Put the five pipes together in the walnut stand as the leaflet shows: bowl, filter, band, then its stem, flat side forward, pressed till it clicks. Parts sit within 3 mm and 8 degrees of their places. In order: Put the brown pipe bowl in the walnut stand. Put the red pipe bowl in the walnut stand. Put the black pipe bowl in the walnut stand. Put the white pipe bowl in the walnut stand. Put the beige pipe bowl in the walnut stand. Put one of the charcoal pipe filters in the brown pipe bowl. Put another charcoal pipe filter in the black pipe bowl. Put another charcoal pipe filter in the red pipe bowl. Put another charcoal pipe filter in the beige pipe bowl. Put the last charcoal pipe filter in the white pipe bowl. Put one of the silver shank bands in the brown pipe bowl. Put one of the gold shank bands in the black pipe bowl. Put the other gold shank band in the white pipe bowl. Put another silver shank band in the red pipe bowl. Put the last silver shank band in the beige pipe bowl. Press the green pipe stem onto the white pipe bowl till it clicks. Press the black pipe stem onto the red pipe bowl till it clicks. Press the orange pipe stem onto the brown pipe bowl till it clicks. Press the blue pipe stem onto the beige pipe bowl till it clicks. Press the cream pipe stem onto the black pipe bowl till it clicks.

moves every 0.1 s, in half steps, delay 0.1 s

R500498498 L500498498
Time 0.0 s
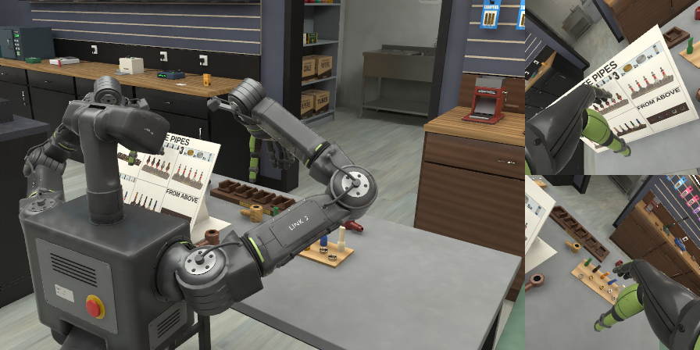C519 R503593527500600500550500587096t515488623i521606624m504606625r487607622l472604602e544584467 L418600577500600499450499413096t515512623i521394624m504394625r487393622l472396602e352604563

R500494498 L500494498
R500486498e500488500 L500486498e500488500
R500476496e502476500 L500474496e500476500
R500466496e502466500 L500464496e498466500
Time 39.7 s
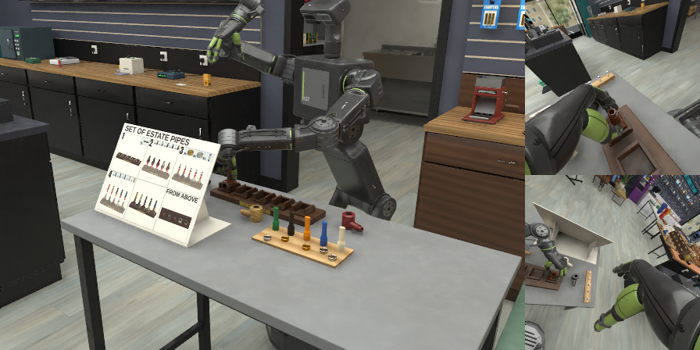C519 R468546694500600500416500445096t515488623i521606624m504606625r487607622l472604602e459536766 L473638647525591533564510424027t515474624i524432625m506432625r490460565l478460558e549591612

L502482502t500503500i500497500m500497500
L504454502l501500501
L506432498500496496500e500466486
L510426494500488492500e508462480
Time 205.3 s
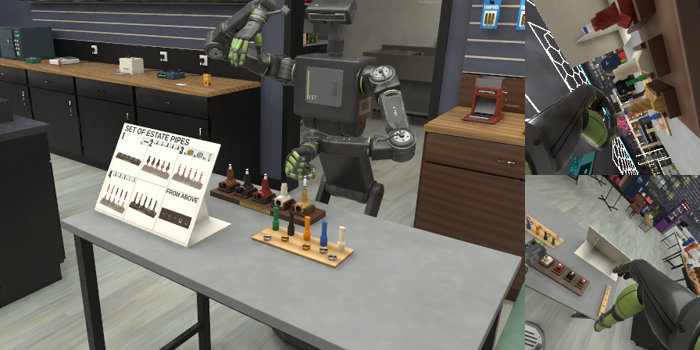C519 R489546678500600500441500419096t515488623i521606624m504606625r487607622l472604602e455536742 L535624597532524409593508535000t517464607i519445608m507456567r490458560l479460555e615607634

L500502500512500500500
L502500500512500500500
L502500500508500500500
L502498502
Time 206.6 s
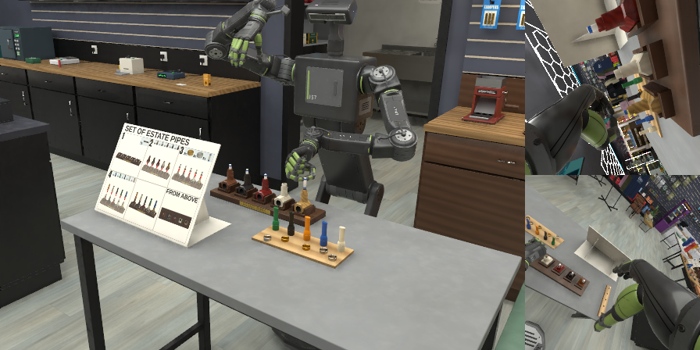C519 R489546678500600500441500419096t515488623i521606624m504606625r487607622l472604602e455536742 L535625597532534412593504536000t517464607i519445608m507456567r490458560l479460555e616606633

L502508502
L502510502
L502512500
L502512502
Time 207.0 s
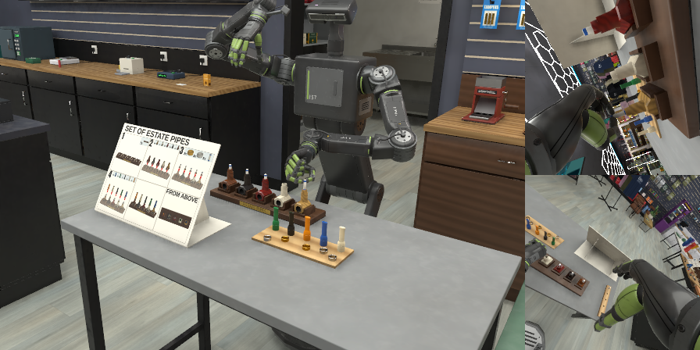C519 R489546678500600500441500419096t515488623i521606624m504606625r487607622l472604602e455536742 L535627597533533411593504536000t517464607i519445608m507456567r490458560l479460555e616607634

L502512502e498498500
L500510502
L500508500
hold
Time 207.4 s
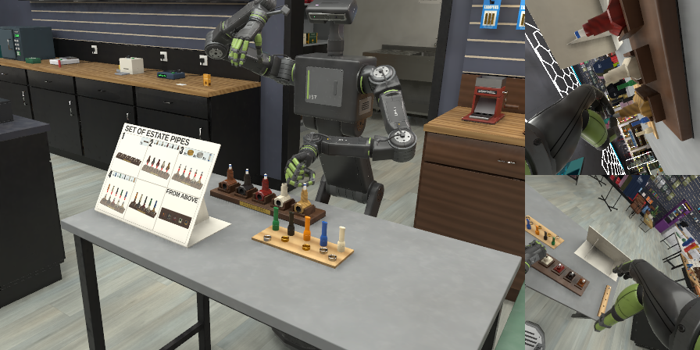C519 R489546678500600500441500419096t515488623i521606624m504606625r487607622l472604602e455536742 L535630597533533411593504536000t517464607i519445608m507456567r490458560l479460555e616607634

hold
Lt501497499i500502499
hold
hold
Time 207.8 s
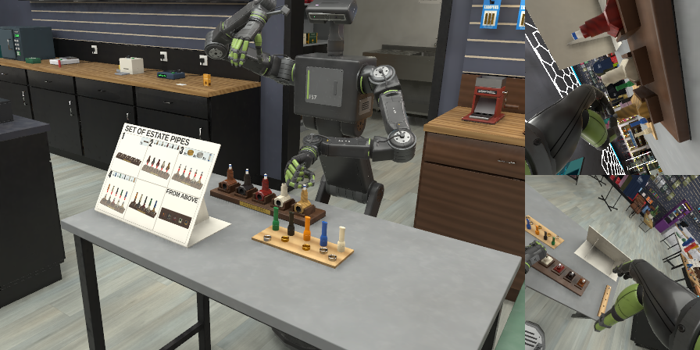C519 R489546678500600500441500419096t515488623i521606624m504606625r487607622l472604602e455536742 L535631597532533411593504536000t517464607i519445608m507456567r490458560l479460555e616607634

L502498502t500499499i500501499
Lt499500500i501500500
Lt500503500i500498500
Lt500505500i500496500
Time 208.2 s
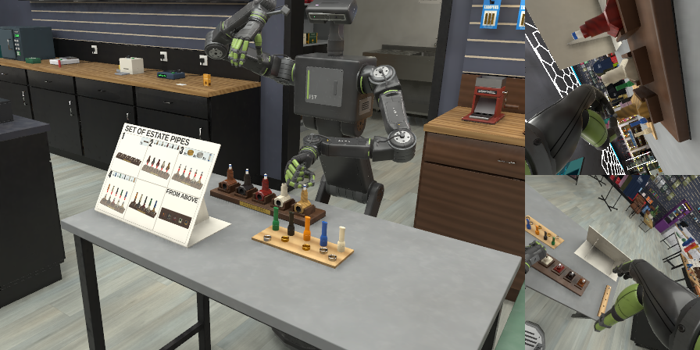C519 R489546678500600500441500419096t515488623i521606624m504606625r487607622l472604602e455536742 L535631597532533411593504536000t517464607i519445608m507456567r490458560l479460555e616607634

Lt500508501i498491499m500500502r500501501l500500501
Lt500504500m500500504r500500502l500500502
Li499495500m500500505r500500502l500500503
Lm500500504r500500502
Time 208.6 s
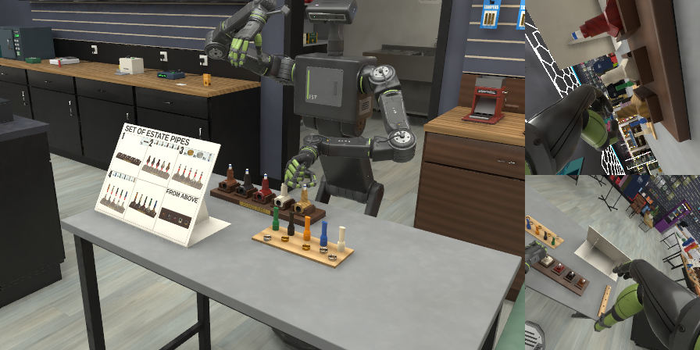C519 R489546678500600500441500419096t515488623i521606624m504606625r487607622l472604602e455536742 L535631597532533411593504536008t517471607i518437607m507456569r490459561l479460555e616607634

L502484502m500500503r500500502
L502460502l500500502
L500444500r499500502
L500440502
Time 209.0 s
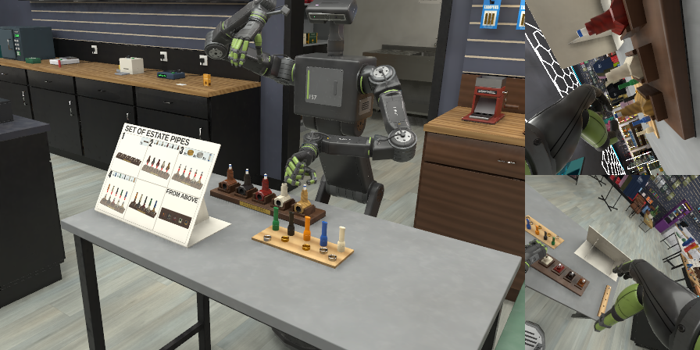C519 R489546678500600500441500419096t515488623i521606624m504606625r487607622l472604602e455536742 L535627597533533411593504536009t517470607i518436608m507456574r490459564l479460558e616606633

L502448502l500501501
L502462502r500501501
L502478502
hold
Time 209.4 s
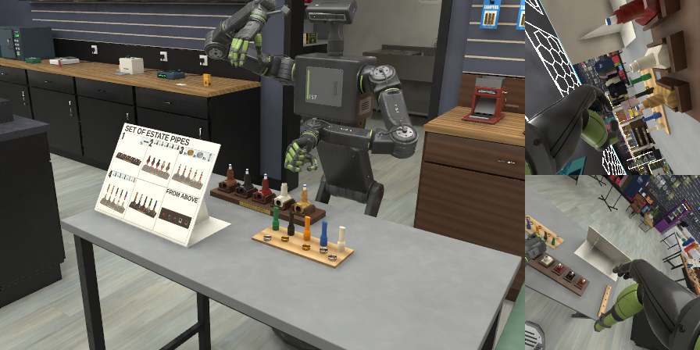C519 R489546678500600500441500419096t515488623i521606624m504606625r487607622l472604602e455536742 L535617597532533411593504536009t517470607i518436608m507456574r490459565l478461560e615603631

hold
L500498502
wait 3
Ri499500500m500493500r500499500
Ri497500500m500467494r500480501l501492504
Ri495500500m501444473r501448487l503463506
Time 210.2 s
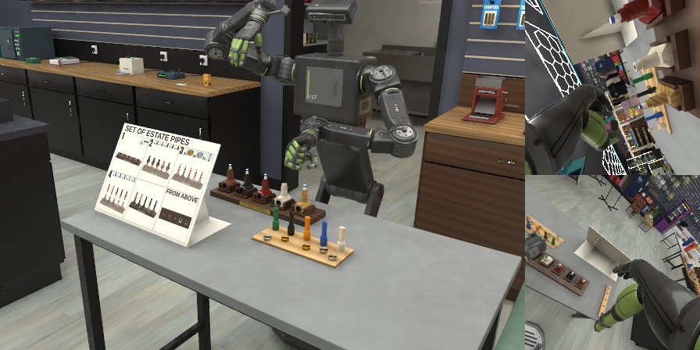C519 R489546678500600500441500419096t515488623i521606624m504605625r487607622l472604602e455536742 L535616597532533411593504536009t517470607i518436608m507456574r490460566l478461560e615602631

Ri495500500m502448456r502436457l507439486
Rm502470460r502456447l507444457
Rm501491477r502484459l505472452
Rm501498492r501498485l501496470
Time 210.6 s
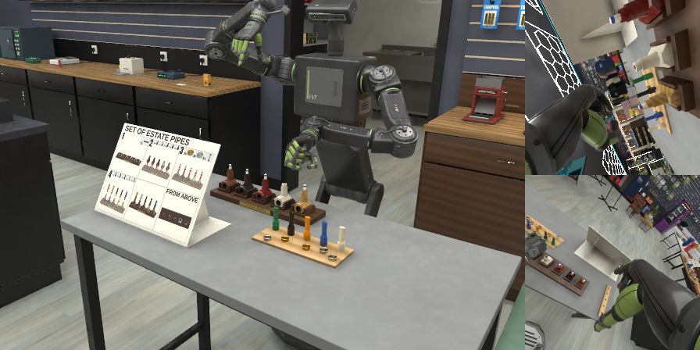C519 R489546678500600500441500419072t515488623i515605624m506545582r489540577l480539579e455536742 L535616597532533411593504536009t517470607i518436608m507456574r490460566l478461560e615602631

Rm500499494r500500498l500501493
R500500502t500504501i500492501r500500497l500500497
R484518498500502500500t500512502i500483502m500500497l500500498e492504520
R466542493500504500500t500512501i500484501e485506540
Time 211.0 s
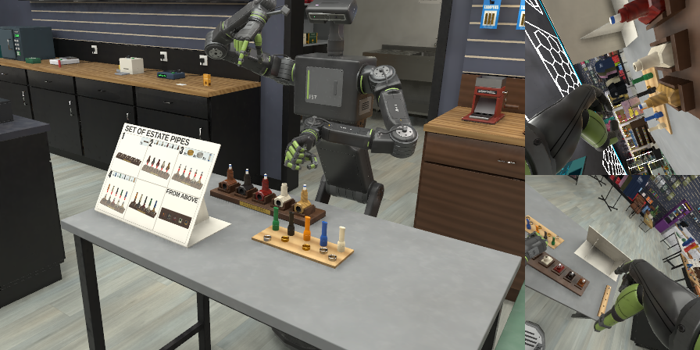C519 R489546678500600500441500419067t515490624i515601625m506543575r490540568l479539561e455536744 L535616597532533411593504536009t517470607i518436608m507456574r490460566l478461560e615602631

R448562491500506500500t500513500i500487500e481510554
R438572487498506500500t500510500i500488500e481518552
R436576487498506500500t500512500i500487500e481534538
R436578487500506502500t500513500i500488500
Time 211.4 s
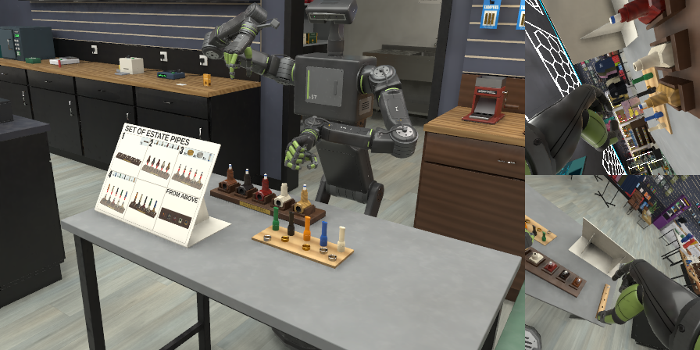C519 R479558675500600500438500422045t515504624i515584625m506543574r490540566l479539559e451538752 L535616597532533411593504536009t517470607i518436608m507456574r490460566l478461560e615602631

R436578485500506502500t500511500i500488500
R438578483498508500500t500510500i500488500
R438578485498508500500t500509500i500495500
R438576485498506502500t500509500i500495500
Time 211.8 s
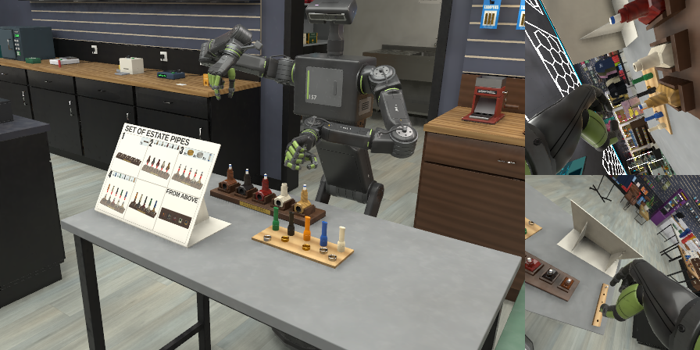C519 R464576672500600500434500425024t515517625i515569625m506543574r490540566l479539559e448548757 L535616597532533411593504536009t517470607i518436608m507456574r490460566l478461560e615603631

R438578485498506502500t500504500i500499500
R438578485500506500500t500505499i501490498m500500499r500500499l500500499
R436578485500508500500t500503500i500499500m499500500l501500500
R436576485498508502500t500507498i500494498m500500499 L502498500
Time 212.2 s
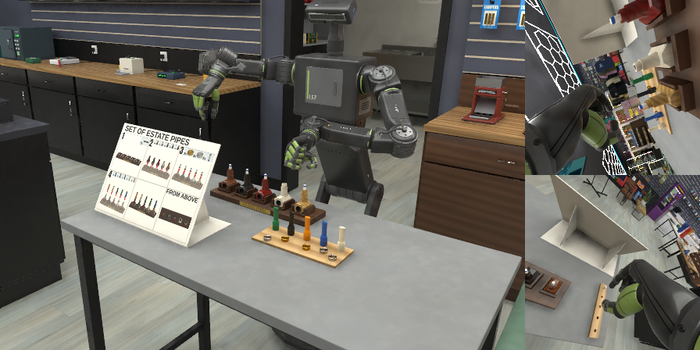C519 R450594668500600500431500428014t515525625i516564625m506543574r490540566l479539559e446557759 L535616597532533411593504536009t517470607i518436608m507456574r490460566l478461560e615603631

R438576485498506502500t501516496i502487496m500500497r500500498l500500498
R438578485498506502500t500502500i500499500m501500500r500501500l500500501
R438578483498506502500t500506499i500496499m500500499r500501499l500500499
R438576483498508500500t499493502i498511503m500500502r500500501l500500502
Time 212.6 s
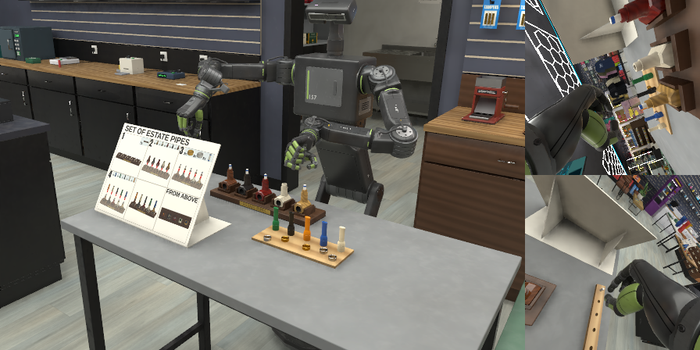C519 R436612665499600500427500431000t516537622i517553622m506543572r490540565l479539558e446565759 L535616597532533411593504536009t517470607i518436608m507456574r490460566l478461560e615603631

R440576483500508500500r500500501l500500501
R444576485500506502500
R454572487498504502500t500497501
R464564489498504502500
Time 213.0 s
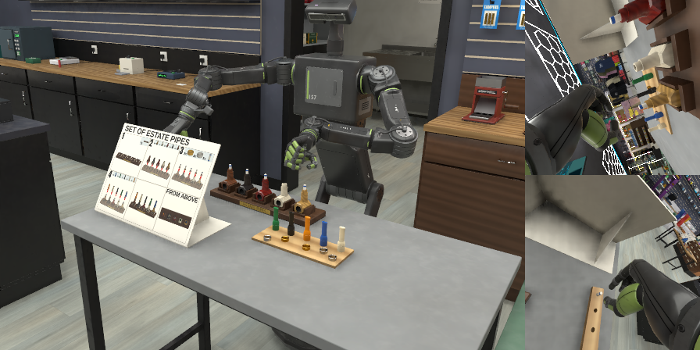C519 R421631661499600500424500435008t515530624i515563625m506544574r490540566l479539560e447574753 L535616597532533411593504536009t517470607i518436608m507456574r490460566l478461560e615602631

R480546494
R494530498
R502514498
R502502500
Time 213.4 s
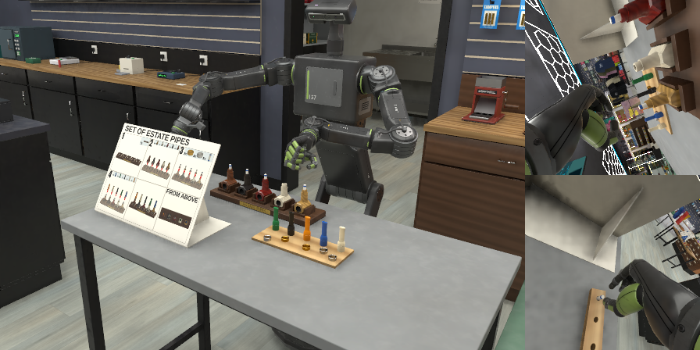C519 R416641660499600500423499436010t515529624i515564625m506544574r490540566l479539560e448577751 L535616597532533411593504536009t517470607i518436608m507456574r490460566l478461560e615602631

hold
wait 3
R504496500
R506494500
hold
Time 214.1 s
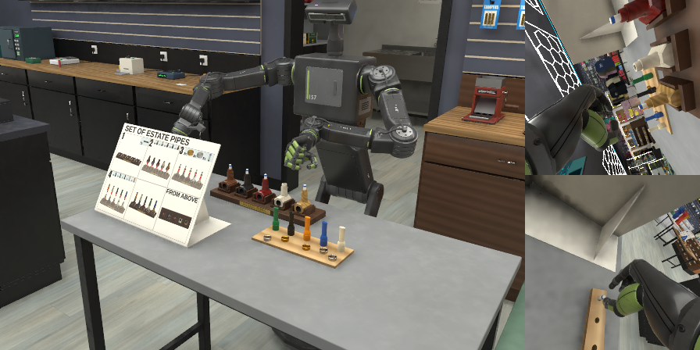C519 R416642660499600500423499437010t515529624i515564625m506544574r490540566l479539560e448578750 L535616597533533411593504536009t517470607i518436608m507456574r490460566l478461560e615602631

hold
hold
hold
R502496502
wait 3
R504502504
R506506506502500500500
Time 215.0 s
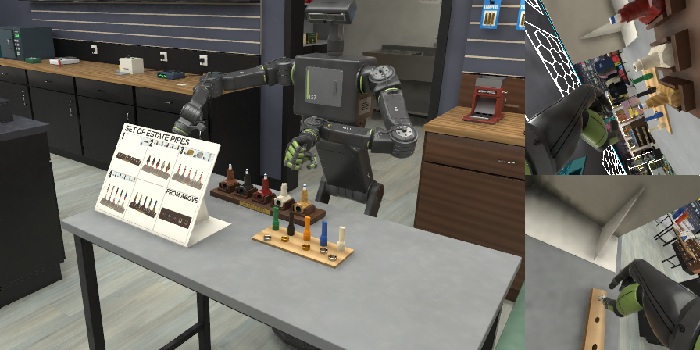C519 R417641660499600500423499437010t515529624i515564625m506544574r490540566l479539560e448577750 L535616597532533411593504536009t517470607i518436608m507456574r490460566l478461560e615603631

R506514506
R504518502
R502522502
R502520500t500502500i500499500
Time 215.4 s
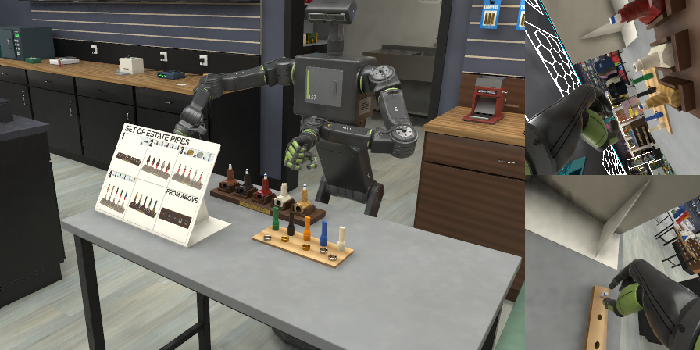C519 R417645661499600501423500436010t515529624i515564625m506544574r490540566l479539560e448579750 L535616597532533411593504536009t517470607i518436608m507456574r490460566l478461560e615603631

R502512500t500506499i500496499m500500499r500500499l500500499
R502504502t500501500i500499500m499500500r499500500l501500500
Rt500505499i500496499m500500499r500500499l500500499
R502498502t500499500i500502500m500500501r500500501l500500501
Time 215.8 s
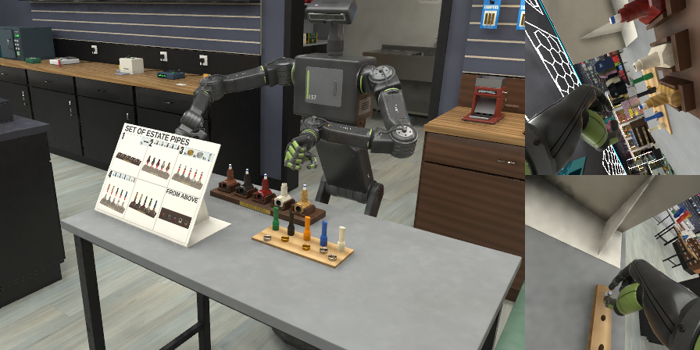C519 R417648661499600501423500436005t515533624i515561625m506544574r490540566l479539559e449580750 L535616597532533411593504536009t517470607i518436608m507456574r490460566l478461560e615603631

Rt500504499i500497499m500500499r500500499l500500499
Rt500502501i500498501m500500501r500500501l500500501
Rt500503501i500498501
Rt500503501i500498501
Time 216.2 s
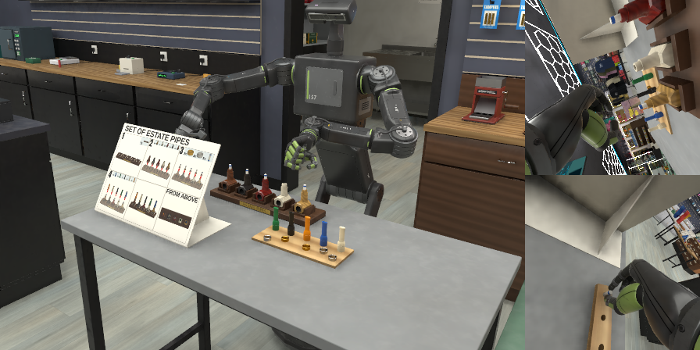C519 R417648661499600501423499436002t515535624i516559625m506543574r490540566l478539559e449580750 L535616597532533411593504536009t517470607i518436608m507456574r490460566l478461560e615602631

Rt500505500i501495500
Rt500506500i501494500l501500500
Rt500502499i500498499
Rt501505498i501495498m500500498r500500498l501500498
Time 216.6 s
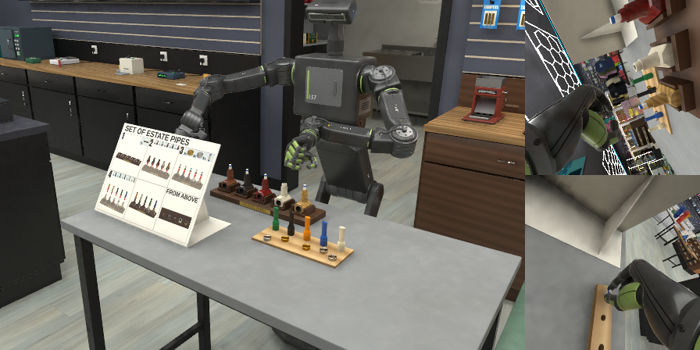C519 R417648661499600501423499436000t515537625i516558627m506543574r490540567l479539560e449580750 L535616597532533411593504536009t517470607i518436608m507456574r490460566l478461560e615602631

Rm500500497r500500497l500500497
Rt500508498i501493498
Rm500500497r500500497l500500497
R502496502 L504496502502498502500
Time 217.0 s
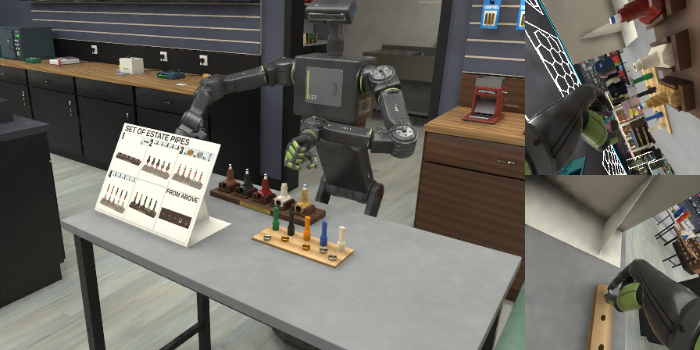C519 R417648661499600501423500436000t515538625i516557626m506544572r490540564l479539557e449580750 L535616597532533411593504536009t517470607i518436608m507456574r490460566l478461560e615603631

R502482502t501507498m500500497r500501498l500501498 L514490502506492506500
R502466500 L526482504512484510500e500494496
R506450498 L536476507516478514500e500492496
R512438494502498498500 L538472505518476516500
